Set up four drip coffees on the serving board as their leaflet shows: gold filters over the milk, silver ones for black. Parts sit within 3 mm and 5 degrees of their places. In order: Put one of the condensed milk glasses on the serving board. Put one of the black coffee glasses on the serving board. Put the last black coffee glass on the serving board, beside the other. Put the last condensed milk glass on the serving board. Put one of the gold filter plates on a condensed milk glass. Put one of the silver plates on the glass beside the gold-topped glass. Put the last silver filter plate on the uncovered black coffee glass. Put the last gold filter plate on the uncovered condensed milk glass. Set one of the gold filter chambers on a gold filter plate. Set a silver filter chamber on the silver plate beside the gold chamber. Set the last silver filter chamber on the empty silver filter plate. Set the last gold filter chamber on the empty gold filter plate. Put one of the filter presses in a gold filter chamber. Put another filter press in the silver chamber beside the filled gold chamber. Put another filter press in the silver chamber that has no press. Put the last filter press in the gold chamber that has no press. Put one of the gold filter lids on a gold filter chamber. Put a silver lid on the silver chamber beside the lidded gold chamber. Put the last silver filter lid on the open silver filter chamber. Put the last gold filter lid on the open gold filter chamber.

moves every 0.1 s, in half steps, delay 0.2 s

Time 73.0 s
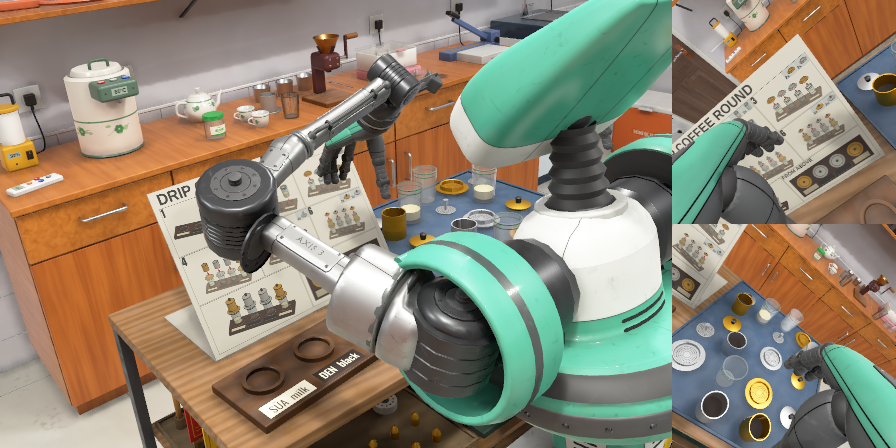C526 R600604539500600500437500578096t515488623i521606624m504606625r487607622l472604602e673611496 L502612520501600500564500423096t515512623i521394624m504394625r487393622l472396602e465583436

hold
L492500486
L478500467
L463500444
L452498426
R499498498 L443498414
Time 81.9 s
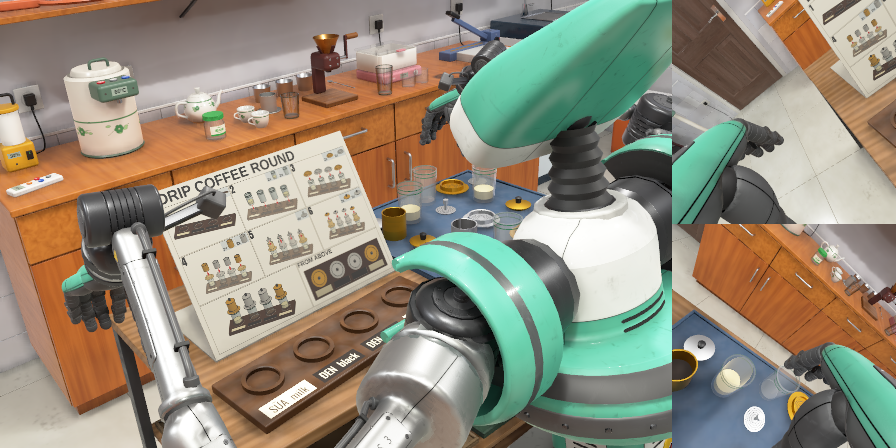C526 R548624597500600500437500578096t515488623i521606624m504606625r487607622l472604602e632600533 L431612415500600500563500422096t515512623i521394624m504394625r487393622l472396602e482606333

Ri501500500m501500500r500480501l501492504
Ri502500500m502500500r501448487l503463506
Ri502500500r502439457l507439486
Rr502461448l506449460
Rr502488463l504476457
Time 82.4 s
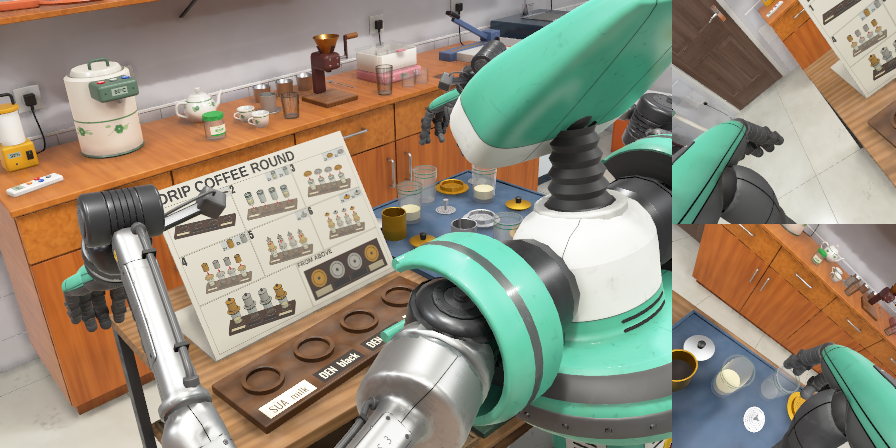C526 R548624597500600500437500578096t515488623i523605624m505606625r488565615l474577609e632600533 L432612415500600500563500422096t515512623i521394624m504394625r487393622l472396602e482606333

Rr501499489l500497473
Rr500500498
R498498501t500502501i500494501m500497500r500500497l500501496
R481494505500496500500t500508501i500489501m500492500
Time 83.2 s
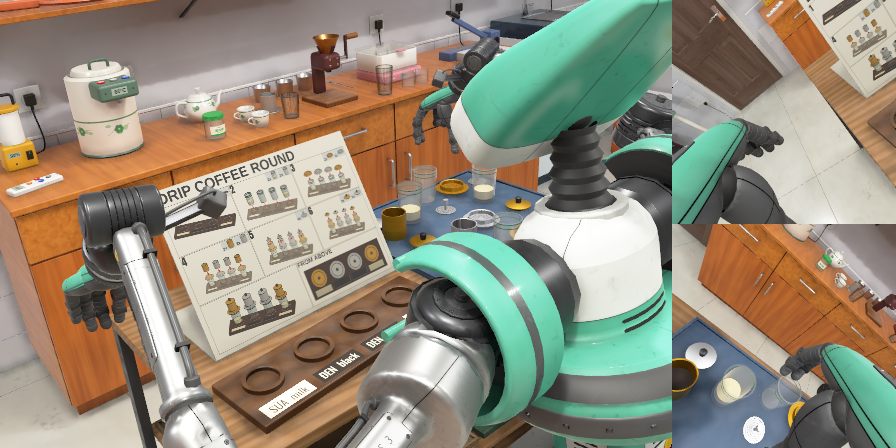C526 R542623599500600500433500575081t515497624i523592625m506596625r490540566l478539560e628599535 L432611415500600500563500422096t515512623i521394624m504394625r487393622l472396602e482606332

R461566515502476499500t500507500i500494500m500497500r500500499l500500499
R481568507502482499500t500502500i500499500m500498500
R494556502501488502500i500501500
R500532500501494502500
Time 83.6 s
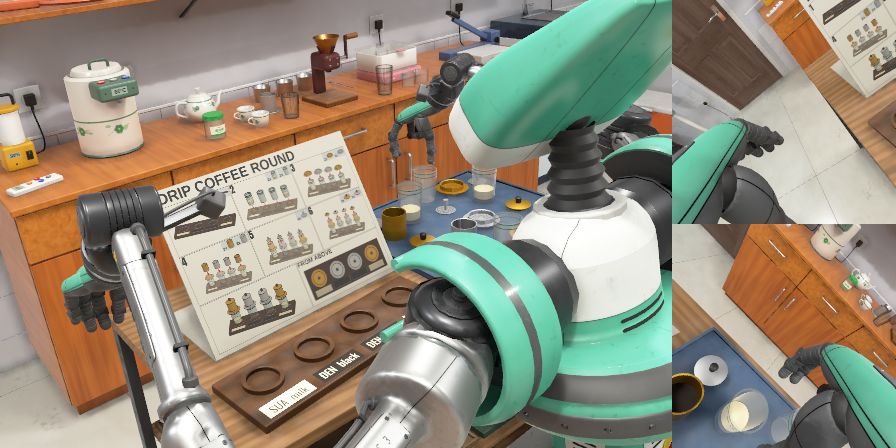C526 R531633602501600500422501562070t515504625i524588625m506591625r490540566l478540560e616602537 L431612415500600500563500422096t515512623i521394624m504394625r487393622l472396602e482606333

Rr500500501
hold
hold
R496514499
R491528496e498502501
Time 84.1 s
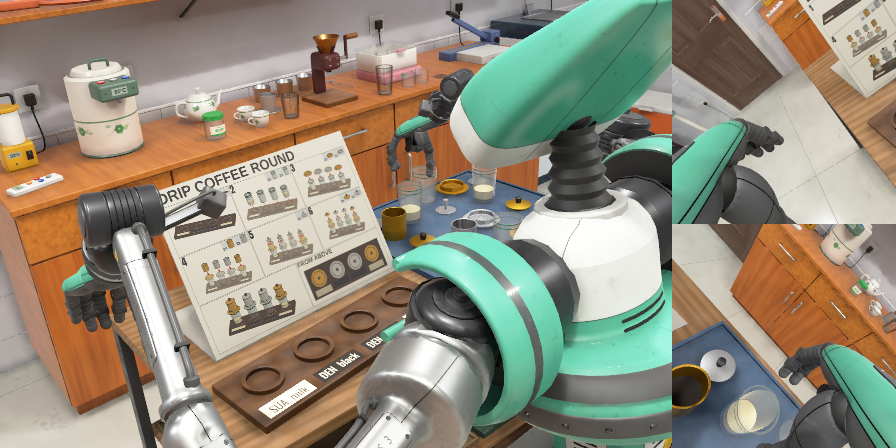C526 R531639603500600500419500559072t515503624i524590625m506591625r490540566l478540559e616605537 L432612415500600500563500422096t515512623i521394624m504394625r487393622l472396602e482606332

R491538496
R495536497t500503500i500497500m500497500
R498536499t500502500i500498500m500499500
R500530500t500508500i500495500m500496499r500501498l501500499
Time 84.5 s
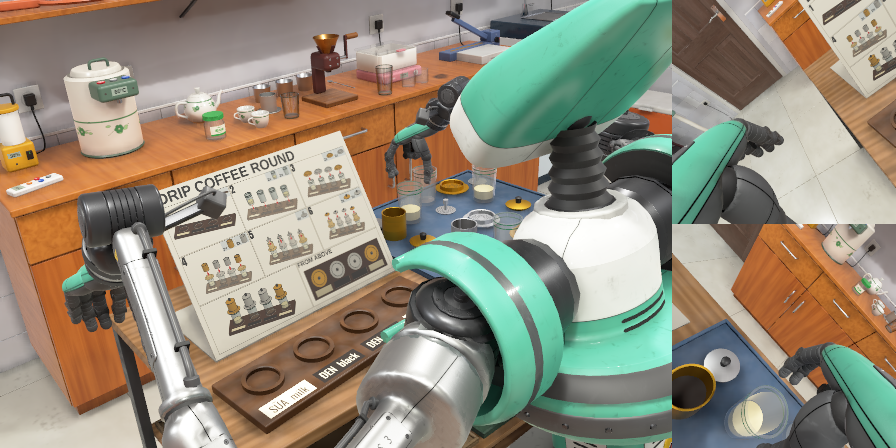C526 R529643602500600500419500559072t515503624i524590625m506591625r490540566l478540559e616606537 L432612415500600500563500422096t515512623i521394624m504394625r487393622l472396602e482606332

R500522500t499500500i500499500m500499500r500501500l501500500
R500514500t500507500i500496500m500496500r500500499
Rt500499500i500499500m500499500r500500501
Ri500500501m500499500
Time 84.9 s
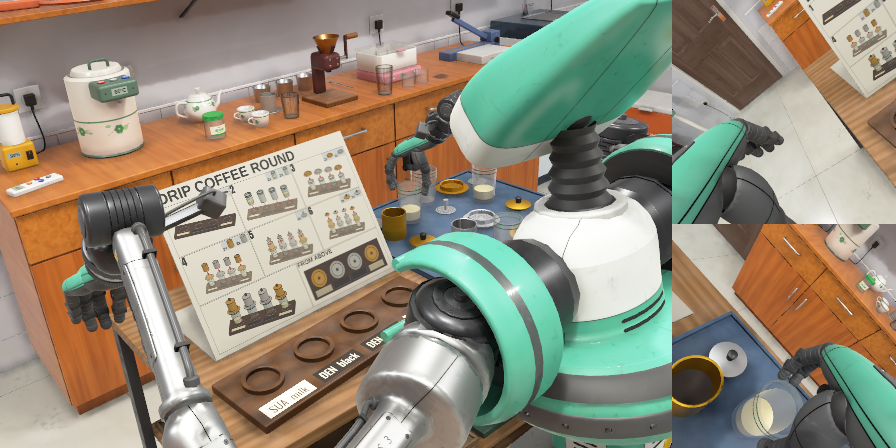C526 R529650602500600500419500559063t515508625i524586625m506588625r490541565l479540559e616608537 L432612415500600500563500422096t515512623i521394624m504394625r487393622l472396602e482606332

Rt500501500i500497500m500498500
Rt500504500i500496500m500495500
hold
R502500499t500504500i500495500m500495500
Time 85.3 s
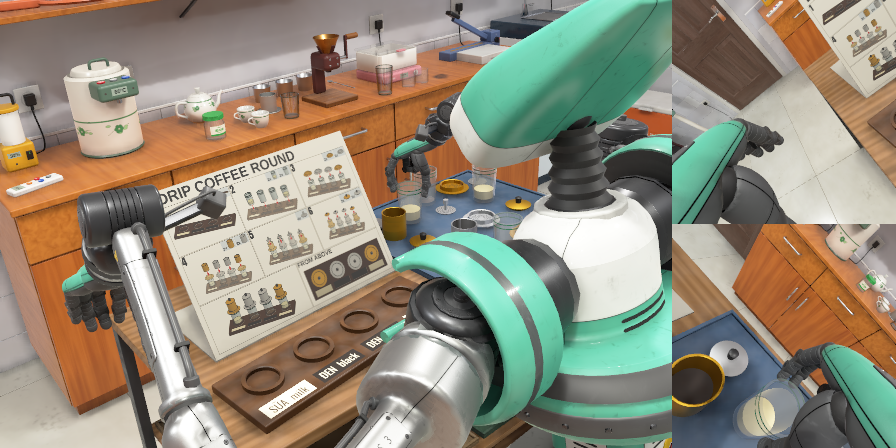C526 R529651602500600500419500559060t515509625i524583626m506585625r490540566l479540559e616609537 L432612415500600500563500422096t515512623i521394624m504394625r487393622l472396602e482606332

Rt500499500i500495500m500495500
Ri500495500m500495500
Rt500501500i500499500m501500500
Rt500510499i500498499m500499499r500500499
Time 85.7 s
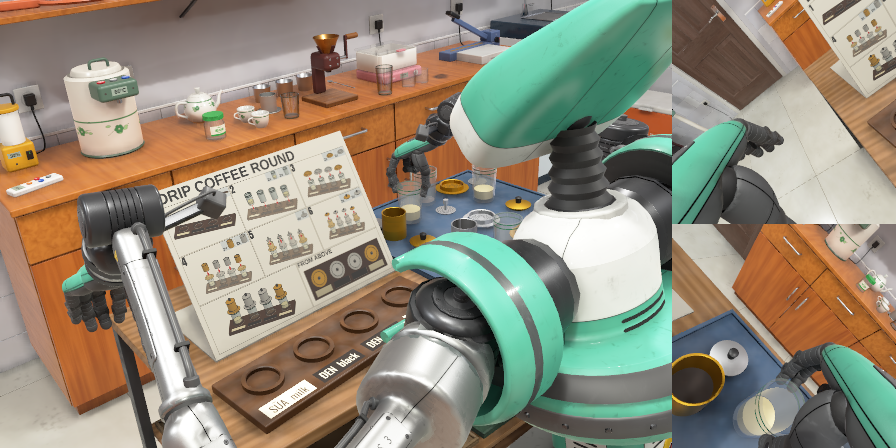C526 R529651602500600500419500559053t515511625i524579626m506579625r490540566l479540559e616609537 L432612415500600500563500422096t515512623i521394624m504394625r487393622l472396602e482606332

Rt501517498i499495499m500496499r500500497l500500497
Rt501520497i499491499m500492498
Rt501518498i499490499r500500497
Rt501519497i499488498m500490498r500500497l500500498
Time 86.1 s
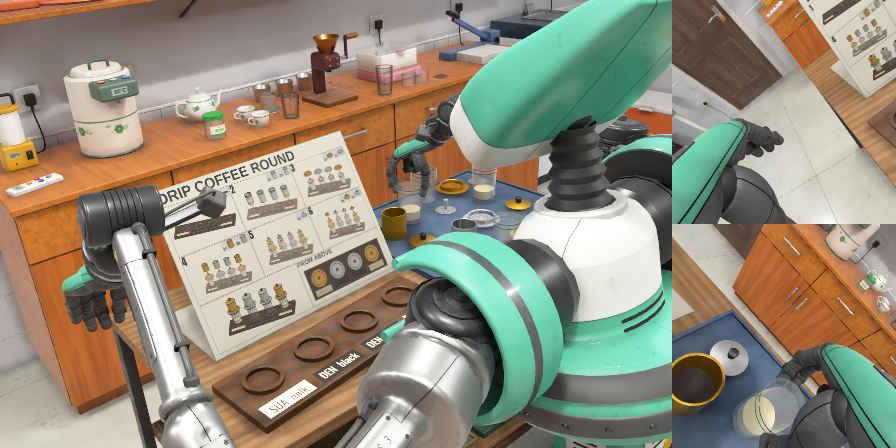C526 R529651602500600500419500559050t515514624i524579625m506579625r490540564l479540558e616609537 L432612415500600500563500422096t515512623i521394624m504394625r487393622l472396602e482606332

Rl501501498
Ri499489499r500500497l501501498
Rl500501498
Rr499500497l500500498
hold
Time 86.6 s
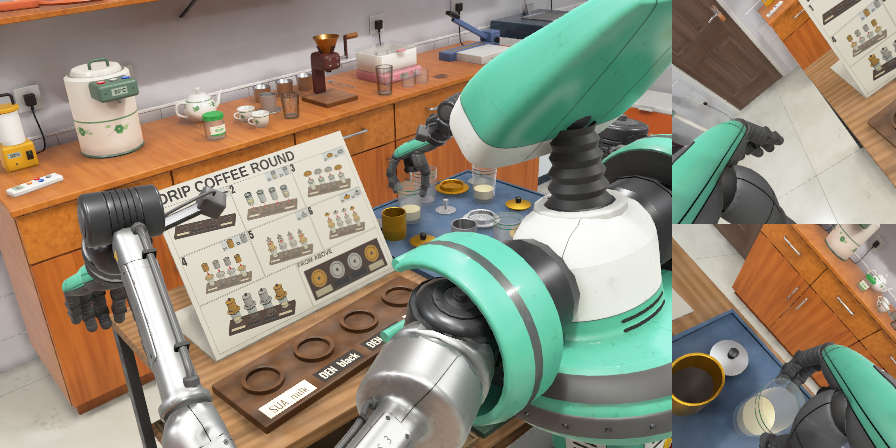C526 R529651602500600500419500559049t515514624i524578625m506578625r491540560l479541554e616609537 L432612415500600500563500422096t515512623i521394624m504394625r487393622l472396602e482606332

R499484498t502519497r500501498l500501498
R499460498500498500500
R503432489500494500500
R508414471500492500500r499501499
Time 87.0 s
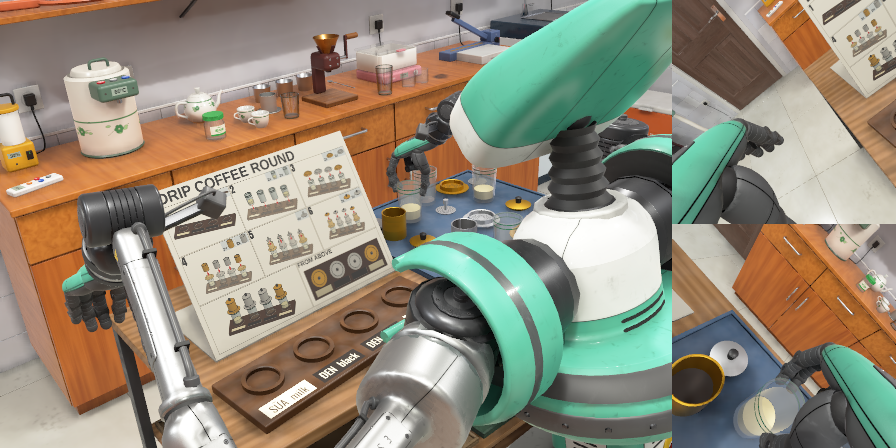C526 R529649602500600500419500559049t515514624i524578626m506578625r490541557l479541552e616608537 L432612415500600500563500422096t515512623i521394624m504394625r487393622l472396602e482606332

R518418447500490500500
R528436422500486500500e559480490
R533460403500484500500r500502499e572486484
R532482393498482501500
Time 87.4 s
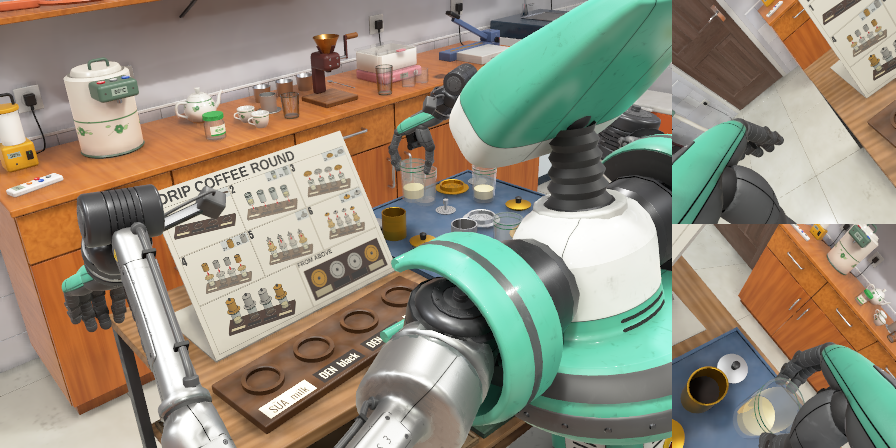C526 R532634594500600501416500554049t516514624i524578626m506578625r490542557l478542551e620604537 L431612415500600500563500422096t515512623i521394624m504394625r487393622l472396602e482606332

R524494387498482499500
R514498386498480499500
R501498385498478499500
R488500385498478499500
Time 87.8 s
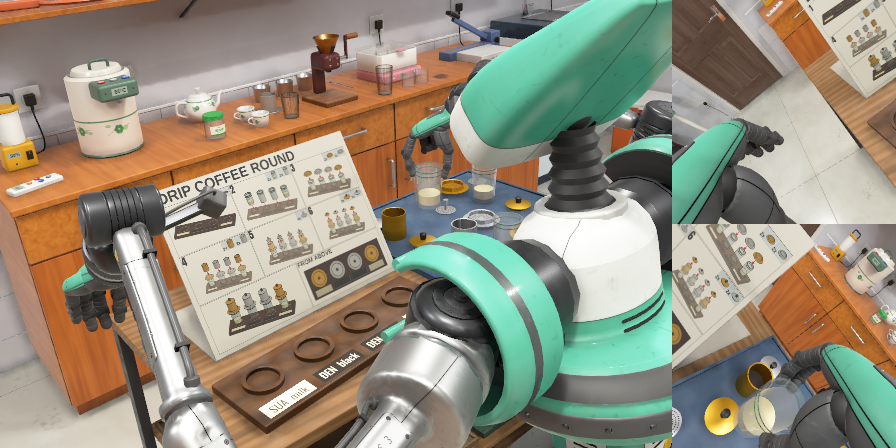C526 R537630572500600501410500543049t516514624i524578626m506578625r490543556l478542551e635603532 L432612415500600500563500422096t515512623i521394624m504394625r487393622l472396602e482606333

R474500387498478501500
R465500389498478501500e489496505
R456500394498476501500e472494512
R448498396498476501500e459498518
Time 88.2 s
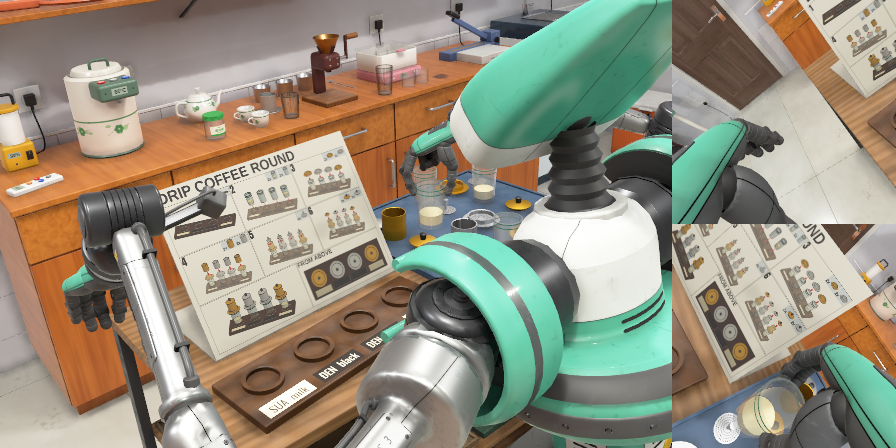C526 R534630549500600501404500528049t516514624i524578626m506578625r490543556l478542551e639603530 L432612415500600500563500422096t515512623i521394624m504394625r487393622l472396602e482606333

R443500400498476499500e446498521
R439498403500476500500
R434498406500476500500
R431498409498476501500
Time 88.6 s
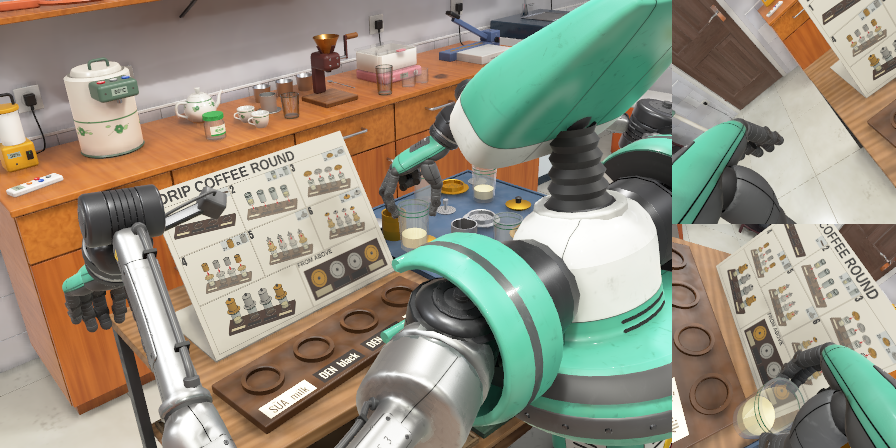C526 R523630527501600501401501511049t516514624i524578626m506578625r490543556l478542551e631602534 L432612415500600500563500422096t515512623i521394624m504394625r487393622l472396602e482606333

R428500412498476501500
R426500415500476500500e406494506
R424498415501478502500e404488498
R421496418501478502500
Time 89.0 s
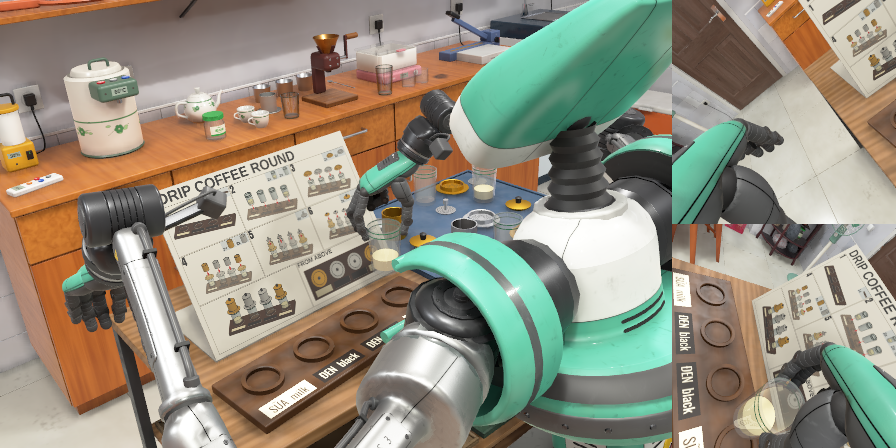C526 R508630508501600501400501493049t516514624i524578626m506578625r490543556l478542551e613602537 L432612415500600500563500422096t515512623i521394624m504394625r487393622l472396602e482606333

R419498419501478502500
R418500421500480500500
R418500421498482501500
R418502421499482502500e406494460
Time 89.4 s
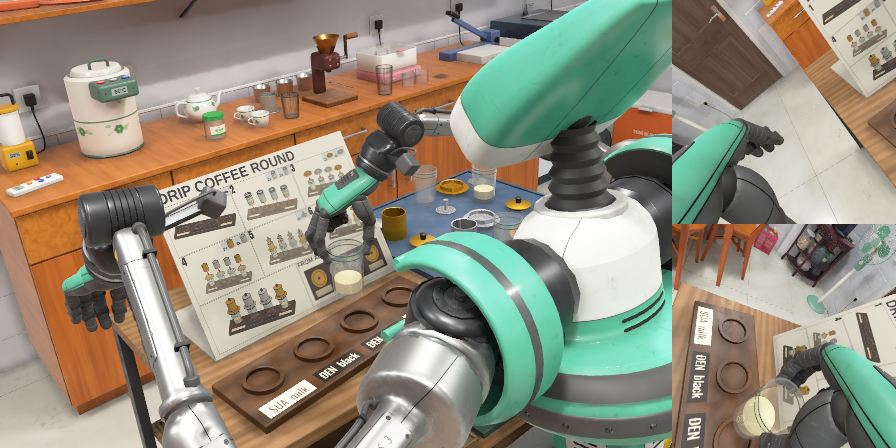C526 R492630491501600501403501477049t516514624i524578626m506578625r490543556l478542551e591600536 L432612415500600500563500422096t515512623i521394624m504394625r487393622l472396602e482606332

R418506423501482502500e412494454
R420510423501484502500e412498446
R424520428501486502500e422506445
R430530437499488502500e433512446
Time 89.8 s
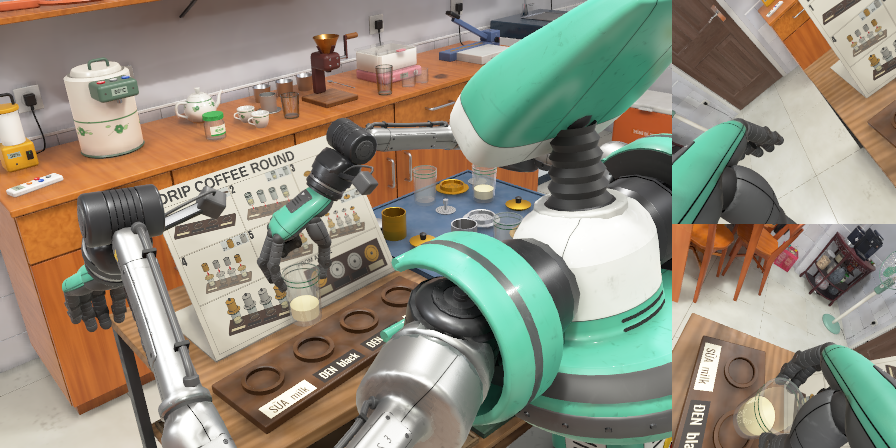C526 R474631475501600501406502465049t516514624i524578626m506578625r490543556l478542551e570599528 L432612415500600500563500422096t515512623i521394624m504394625r487393622l472396602e482606332

R447536453499490502500
R467542470501494504500
R484534488501496504500
R495516497
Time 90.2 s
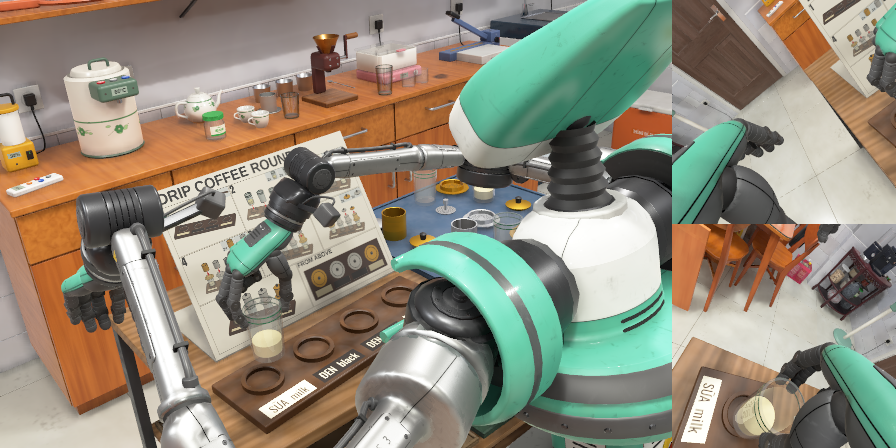C526 R461638462501600501410501457049t516514624i524578626m506578625r490543556l478542551e556601516 L431612415500600500563500422096t515512623i521394624m504394625r487393622l472396602e482606332

hold
hold
hold
R498506501e500496500
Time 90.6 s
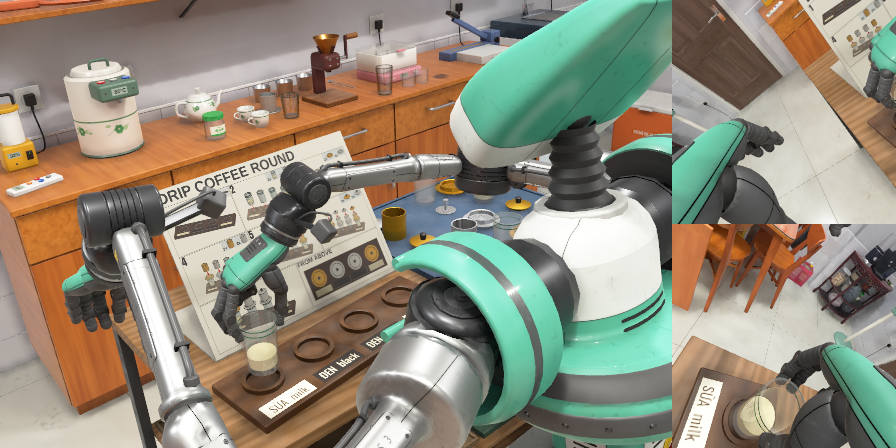C526 R460642461500600501410500456049t516514624i524578626m506578625r490543556l478542551e554604515 L432612415500600500563500422096t515512623i521394624m504394625r487393622l472396602e482606332

R496516499e498492499
R496520499e498494499
R498522501e500496500
R498518501
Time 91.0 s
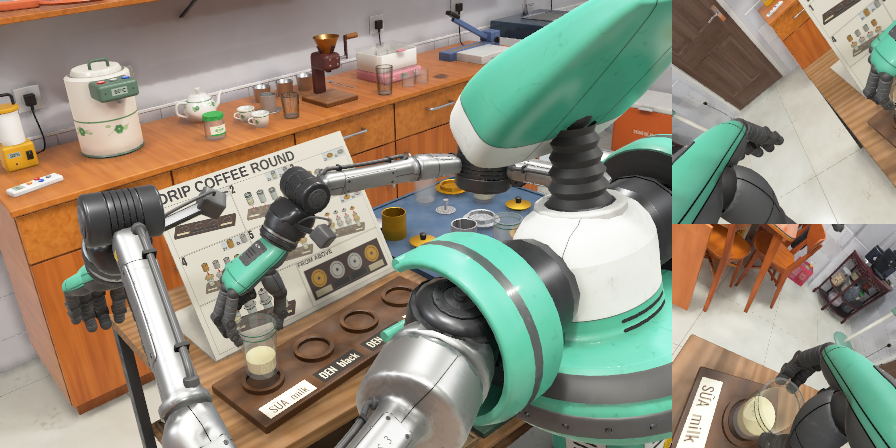C526 R459644461500600501410500456049t516514624i524578626m506578625r490543556l478542551e554603515 L432612415500600500563500422096t515512623i521394624m504394625r487393622l472396602e482606332

R500514500
R502512499
R502508499t500515498i499492499m500493499
R500504500t500505500i500497500m500498500
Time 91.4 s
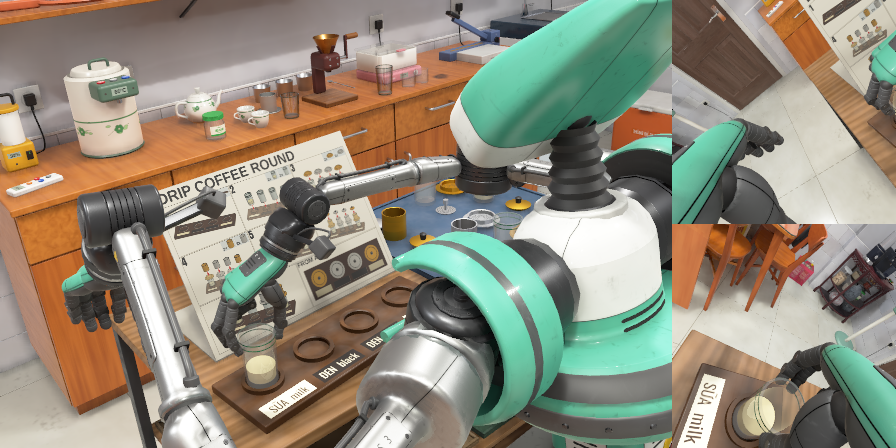C526 R459648461500600501410500456049t516514624i524578626m506578625r490543556l478542551e554603515 L432612415500600500563500422096t515512623i521394624m504394625r487393622l472396602e482606332

Rt500499500i500501500m500501500
Ri500501500m500501500
Rt501499500i500502500m500502500
Rt501498500i500502500m500502500
Rt500495500i500506500m500505500r500499501l500499501
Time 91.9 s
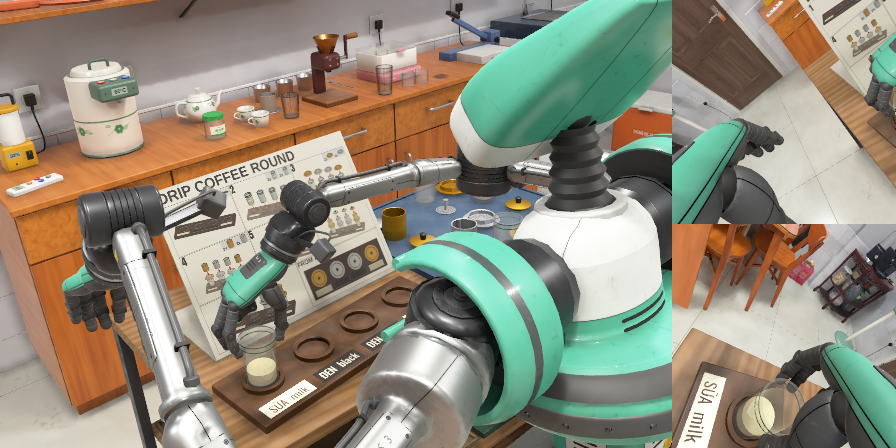C526 R459649461500600501410500456053t515512624i524580626m506580625r490543556l478542551e554604515 L432612415500600500563500422096t515512623i521394624m504394625r487393622l472396602e482606332

Rt500493500i500507500m500507500r500500503l500500503
Rt499495500m500506500r500499504l500499503
Rt500498500r500497505l501497504
Rr500498506l501498504
Rm500501500l500500502
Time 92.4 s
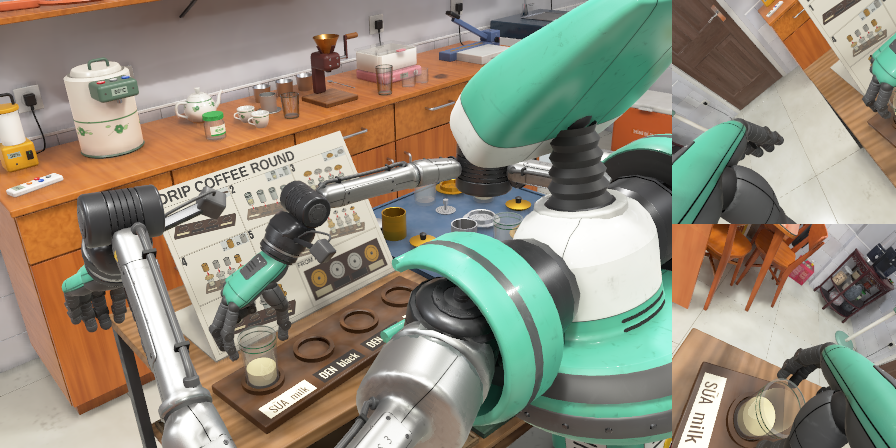C526 R459649461500600501410500456066t515505624i524587626m506587625r490543559l478541554e554604515 L432612415500600500563500422096t515512623i521394624m504394625r487393622l472396602e482606332

Rr500500502l500500502
Rr500500502l500500502
hold
R500494500
R502472499
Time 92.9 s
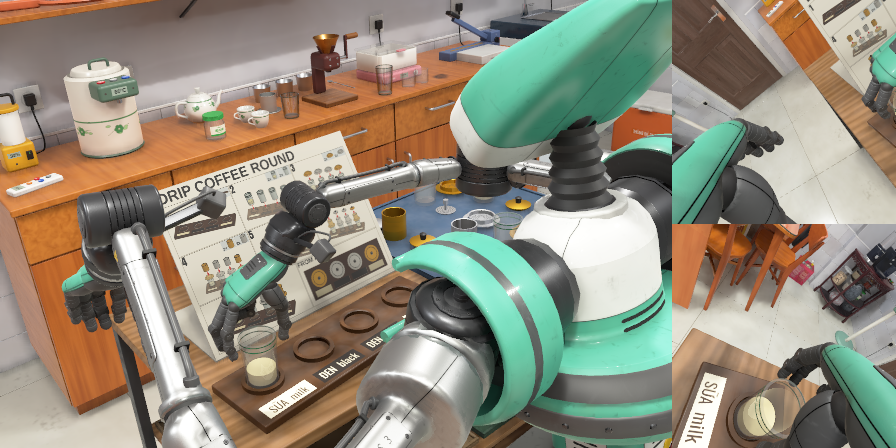C526 R459649461500600501410500456068t515505624i524588626m506588625r490540565l478539558e554604515 L432612415500600500563500422096t515512623i521394624m504394625r487393622l472396602e482606332

R505450505e505466505
R529444523e525460524
R556454544t500498500i499503500m500503500e550472546
R578472561e573490560
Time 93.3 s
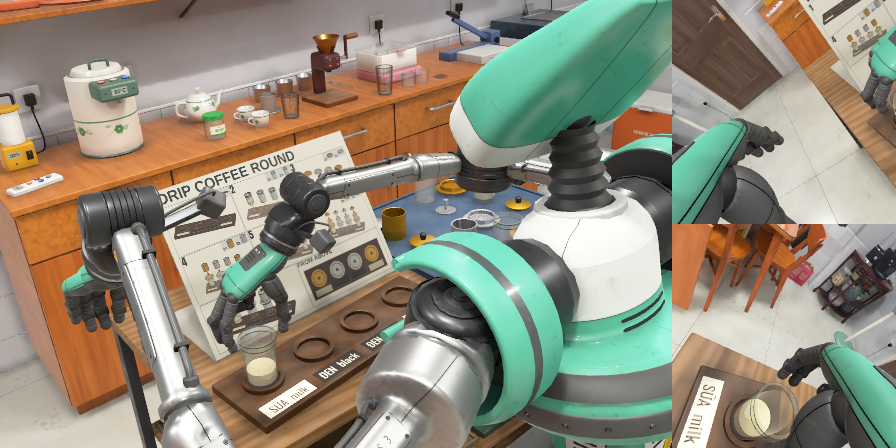C526 R459644461500600501410500456068t515505624i524588626m506588625r490540566l478539559e554601515 L432612415500600500563500422096t515512623i521394624m504394625r487393622l472396602e482606332

R587490571i500502500m500502500e586500563
R591500574499500498500
R593502572
R593500572
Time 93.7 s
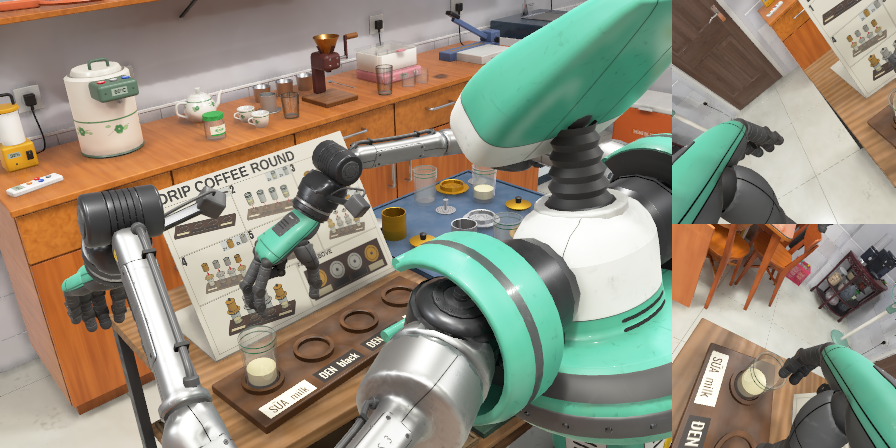C526 R473637473499600501410499456072t515504624i523590626m506591625r490540566l478539559e568597526 L432611415500600500563500422096t515512623i521394624m504394625r487393622l472396602e483606332

R591500572
R591502574e607508526
R591500574
R593500573
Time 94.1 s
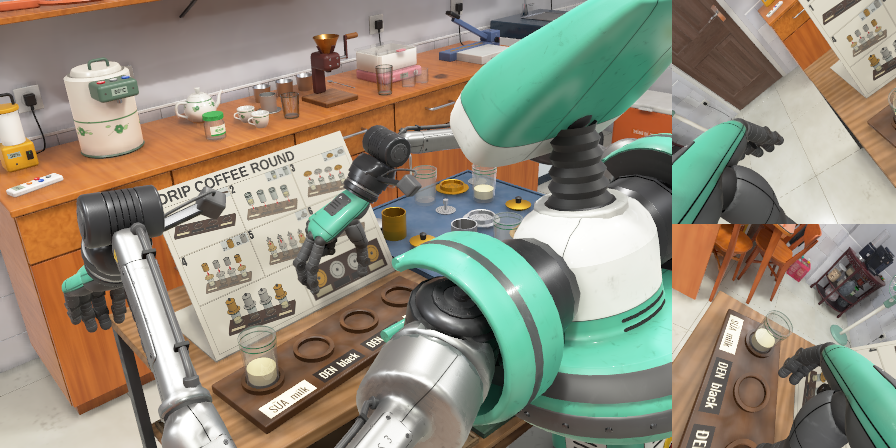C526 R492637488499600501410499456072t515503624i524590626m506591625r490540566l478539559e590600535 L432612415500600500563500422096t515512623i521394624m504394625r487393622l472396602e483606332

R593502572
R591502572
R591502572
R591500574e597498477
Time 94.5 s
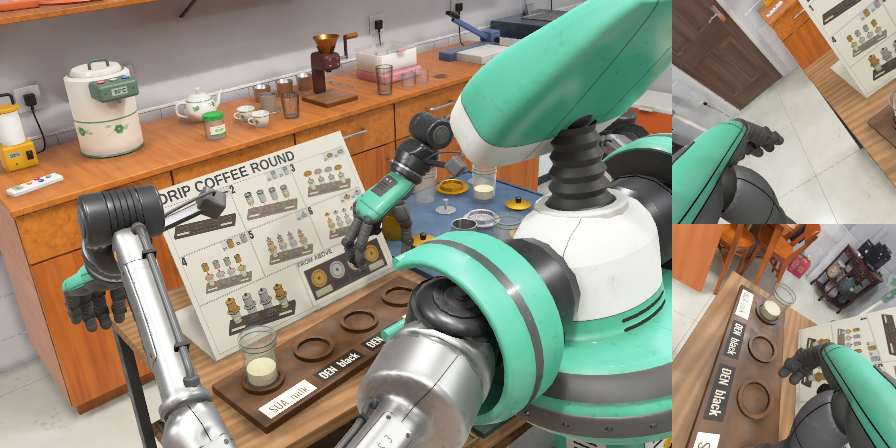C526 R511637503499600501410499456072t515503624i524590626m506591625r490540566l478539559e613603537 L432612415500600500563500422096t515512623i521394624m504394625r487393622l472396602e483606332

R591500574
R591500574
R591502574
R591500574
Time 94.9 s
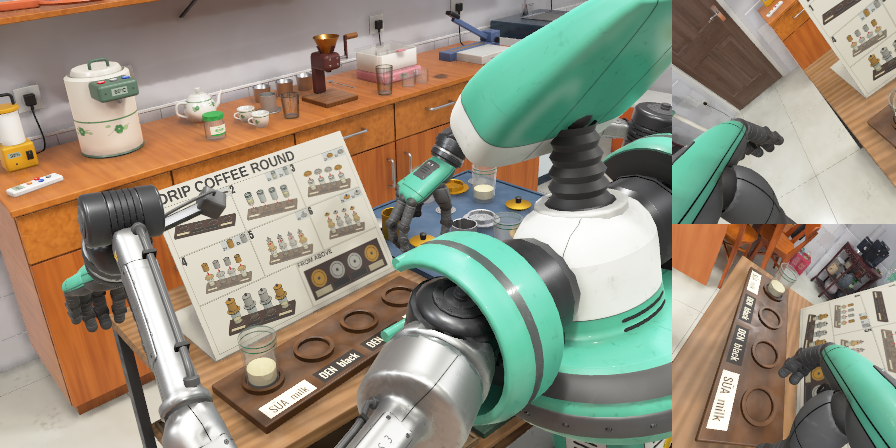C526 R530637518499600501410499456072t515503624i524590626m506591625r490540566l478539559e634603533 L432612415500600500563500422096t515512623i521394624m504394625r487393622l472396602e482606332

R593500573
R593500573
R591502572
R584502568
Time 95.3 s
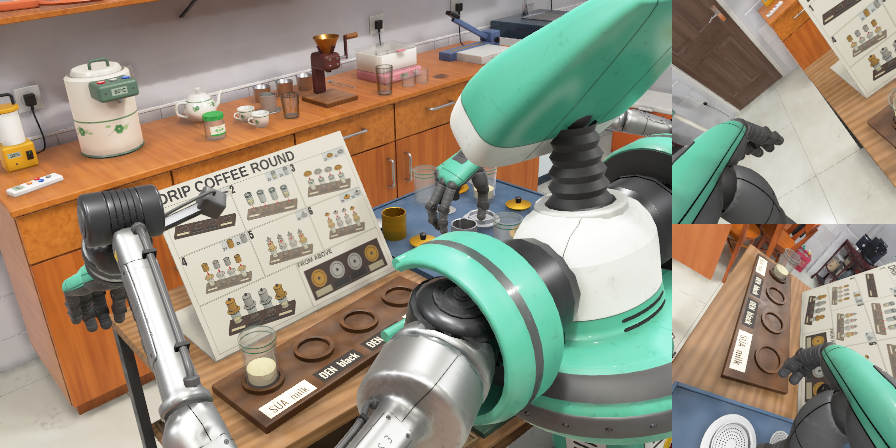C526 R549637533499600501410499456072t515503624i524590626m506591625r490540566l478539559e650603524 L432612415500600500563500422096t515512623i521394624m504394625r487393622l472396602e482606332

R576502562
R562504551
R548506536
R526506520
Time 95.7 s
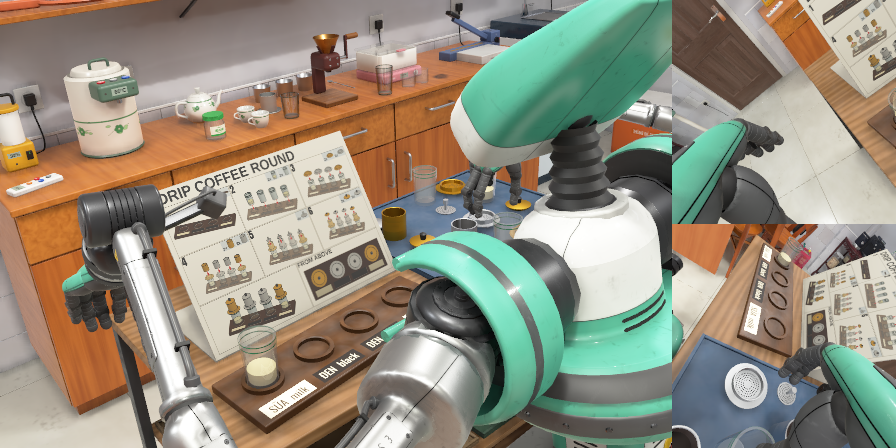C526 R567637547499600501410499456072t515503624i524590626m506591625r490540566l478539559e658602517 L432612415500600500563500422096t515512623i521394624m504394625r487393622l472396602e482606332

hold
hold
hold
R499512502
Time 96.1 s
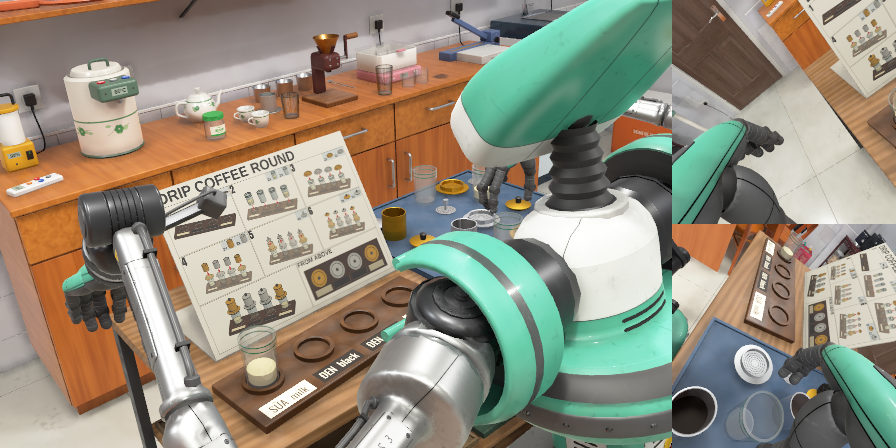C526 R573639552499600501410500456072t515503624i524590626m506591625r490540566l478539559e660602516 L432612415500600500563500422096t515512623i521394624m504394625r487393622l472396602e482606332

R499528504
R499538502
R499538502t500503500i500499500m500497500
R498534501t500504500i500496500m500495500
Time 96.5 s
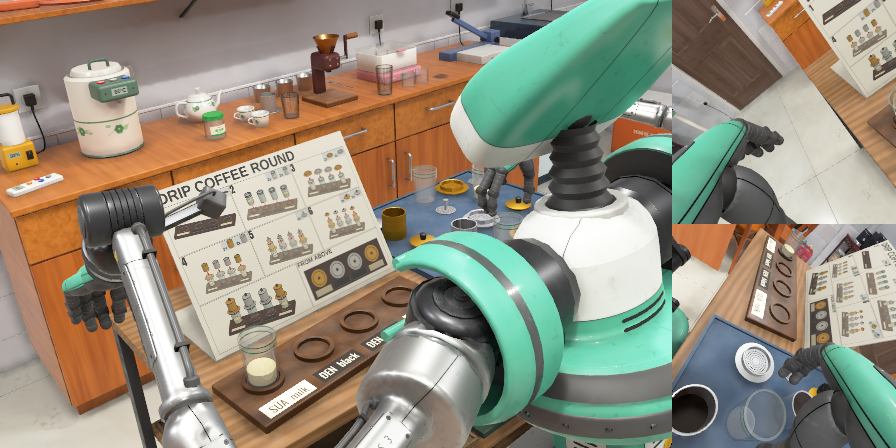C526 R573641553499600501410500456072t515503624i524590626m506591625r490540566l478539559e660602516 L432612415500600500563500422096t515512623i521394624m504394625r487393622l472396602e482606332

R500530500
R500522500i500501500m500499500
R500514500t500508500i500498500m500497500r500500499
Rt499502500i500499500m500499500r500499500
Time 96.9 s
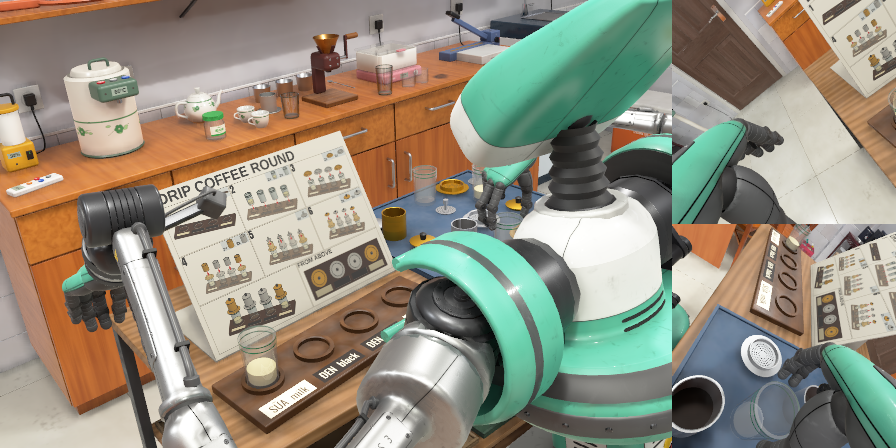C526 R573649553499600501410500456065t516507624i524587626m506587625r490540566l478539559e660603516 L432612415500600500563500422096t515512623i521394624m504394625r487393622l472396602e482606332

Rt500507500i499495500m500496500r500500499l501500499
Rt500499500i500499500r500500501l501500501
Ri500496500m500495500
Ri500496500m500495500l500500501
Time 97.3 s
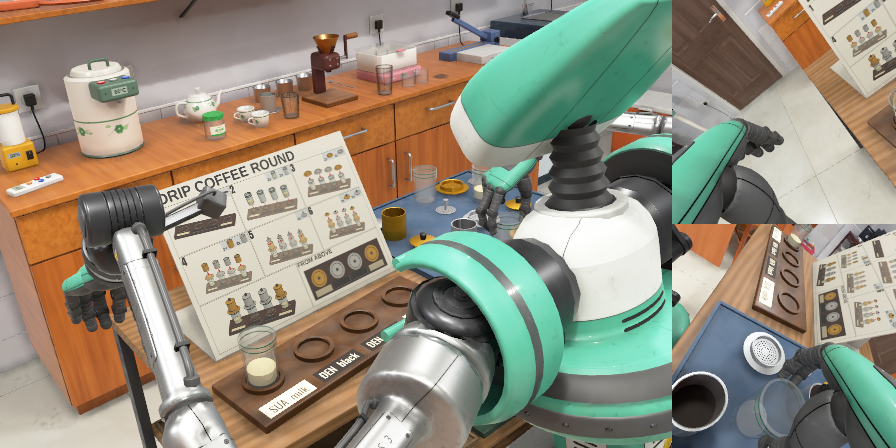C526 R573651553499600501410500456059t515511625i524586626m506584625r490540566l479539559e660603516 L432612415500600500563500422096t515512623i521394624m504394625r487393622l472396602e482606332

Rm500495500
Ri500496500m500495500
Ri500495500m500501500
Ri500495500m500501500
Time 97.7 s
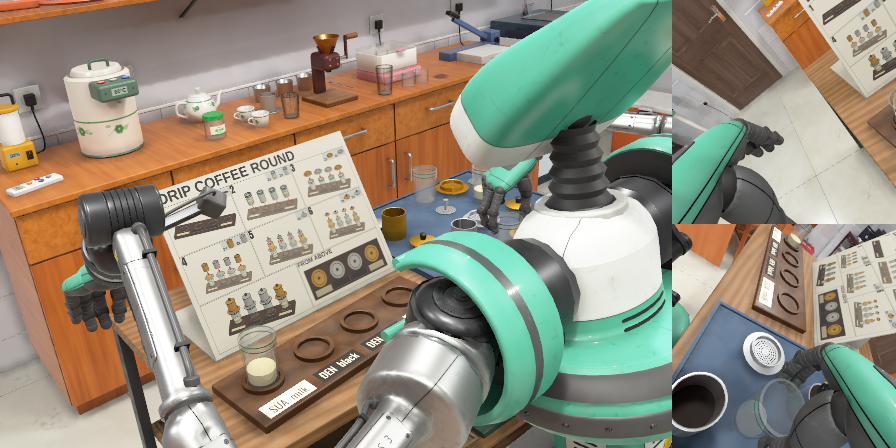C526 R573651553499600501410500456055t515510625i523581626m506579625r490540566l479539560e660603516 L432612415500600500563500422096t515512623i521394624m504394625r487393622l472396602e482606332

Ri500494500
Rt500507499i500497499m500496499r500500499l500500499
Rt500515499i499494499m500492499r500500497l500500497
Rt501521498i499491498m500490498l501500497
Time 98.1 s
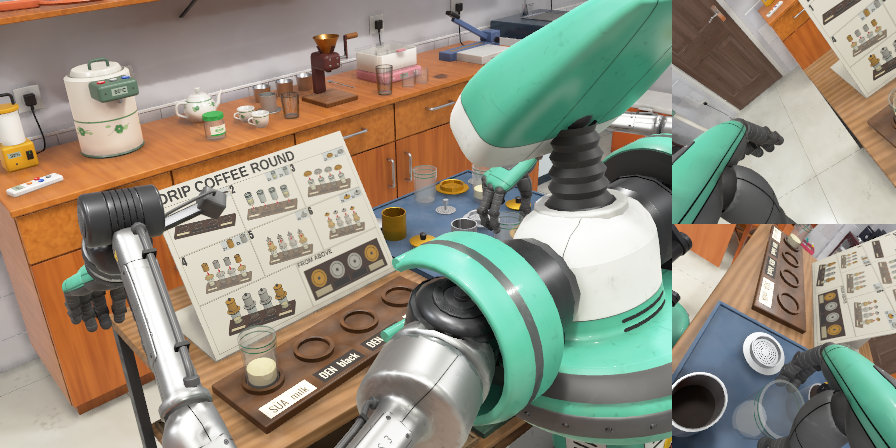C526 R573651553499600501410500456054t515509625i524577626m506579625r490540566l479539560e660603516 L432612415500600500563500422096t515512623i521394624m504394625r487393622l472396602e482606332

Rt501519498r500500497
Rt501520497i499488498m500489497r500500497l501501497
Ri499489498r500500497
Rr500500497l500500498
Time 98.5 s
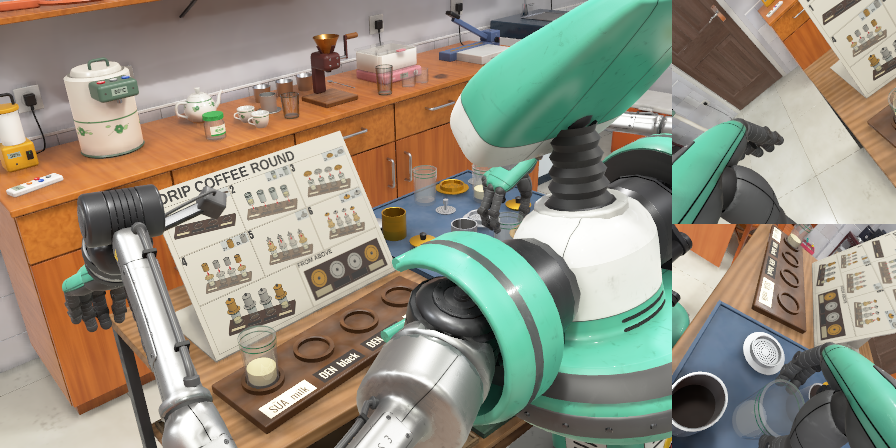C526 R573651553499600501410500456050t515512624i524576625m507577625r490540563l479539557e660603516 L432612415500600500563500422096t515512623i521394624m504394625r487393622l472396602e482606332

R500496500r500500497l500500498
R497476497
R489452491m499490498r500501497l500501498
R465446472499498498500
